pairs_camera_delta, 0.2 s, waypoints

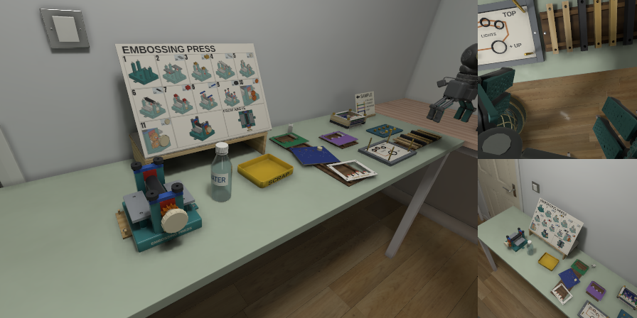R 802 -150 942, -5 87 49, 99 -3 15, 112. Base. Camera 458, 5 -87 -49

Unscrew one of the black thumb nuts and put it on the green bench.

position x=+2 y=-21 z=-11 rotation rx=-0.5 ry=+8.7 rz=+5.0
